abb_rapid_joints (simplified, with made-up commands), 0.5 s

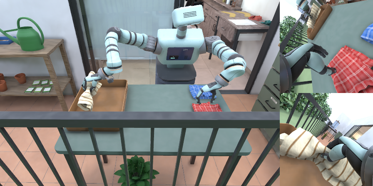R joints 140 80 -134 81 -148 98 -93, 644 -559 919, 19 -35 -92, 5 -93 36, 0, tips 13 34 104, 17 46 105, 3 47 105. L joints 106 35 -46 49 127 -100 -24, 703 51 902, 12 2 -99, -3 100 2, 49, tips 13 -8 104, 17 -70 105, 3 -70 105. Torso joints 83. Base. Camera 1407 -240 1468, -81 -4 -59, -4 100 -2
T_ROB_R: MoveAbsJ [140.4,80.2,-133.5,81.0,-147.9,97.8,-93.1], v10, fine, tool0;
T_ROB_R: g_MoveTo 0.1;
T_ROB_R: Set_thumb [13.1,34.2,103.7];
T_ROB_R: Set_index [17.1,46.5,104.9];
T_ROB_R: Set_middle [3.2,47.4,105.0];
T_ROB_L: MoveAbsJ [106.5,35.1,-46.0,49.1,127.2,-100.0,-23.5], v10, fine, tool0;
T_ROB_L: g_MoveTo 49.3;
T_ROB_L: Set_thumb [13.0,-8.3,104.4];
T_ROB_L: Set_index [17.5,-70.4,105.0];
T_ROB_L: Set_middle [3.3,-70.2,104.9];
Set_torso [82.9];
Set_base [0.0,0.0,0.0];

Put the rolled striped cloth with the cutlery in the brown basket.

T_ROB_R: MoveAbsJ [136.3,79.5,-133.3,82.7,-149.5,96.1,-87.6], v80, fine, tool0;
T_ROB_R: g_MoveTo 0.0;
T_ROB_R: Set_thumb [14.9,53.1,94.7];
T_ROB_R: Set_index [16.1,32.3,98.9];
T_ROB_R: Set_middle [3.6,41.6,102.4];
T_ROB_L: g_MoveTo 49.6;
T_ROB_L: Set_thumb [13.2,-8.1,104.4];
T_ROB_L: Set_index [17.2,-70.0,105.0];
T_ROB_L: Set_middle [3.4,-69.6,104.9];
Set_base [0.1,0.1,0.0];
